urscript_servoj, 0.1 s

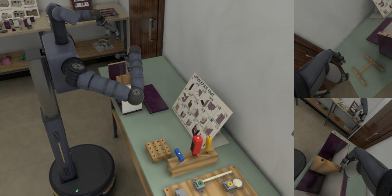R joints 70 37 -62 115 88 -74 -10, 432 -31 1120, 0 0 -100, 12 99 0, 0, tips 15 36 125, 16 56 126, 6 44 72, -10 41 64, -22 39 58. L joints 50 93 -39 125 85 -63 21, 439 359 1161, 0 0 -100, -97 26 0, 36, tips 15 -21 124, 23 -72 125, 6 -72 125, -10 -40 66, -22 -39 60. Torso joints 798. Base. Camera -46 -1446 2086, 31 72 -63, 92 -39 1
servoj([1.2150, 0.6457, -1.0880, 2.0150, 1.5298, -1.2871, -0.1741]) # right
rq_move(255) # right
set_thumb([0.015, 0.036, 0.125]) # right
set_index([0.016, 0.056, 0.126]) # right
set_middle([0.006, 0.044, 0.072]) # right
set_ring([-0.010, 0.041, 0.064]) # right
set_little([-0.022, 0.039, 0.058]) # right
servoj([0.8657, 1.6232, -0.6800, 2.1873, 1.4897, -1.0946, 0.3684]) # left
rq_move(160) # left
set_thumb([0.015, -0.021, 0.124]) # left
set_index([0.023, -0.072, 0.125]) # left
set_middle([0.006, -0.072, 0.125]) # left
set_ring([-0.010, -0.040, 0.066]) # left
set_little([-0.022, -0.039, 0.060]) # left
set_torso([0.798])
set_base([0.000, 0.000, 0.0000])

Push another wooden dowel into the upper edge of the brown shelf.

servoj([1.2240, 0.6443, -1.0824, 2.0142, 1.5382, -1.2947, -0.1707]) # right
set_thumb([0.016, 0.039, 0.124]) # right
set_index([0.016, 0.054, 0.125]) # right
set_ring([-0.010, 0.041, 0.065]) # right
set_little([-0.021, 0.039, 0.058]) # right
set_index([0.023, -0.071, 0.125]) # left
set_ring([-0.010, -0.041, 0.065]) # left
set_little([-0.021, -0.039, 0.060]) # left
set_base([0.000, 0.000, 0.0003])
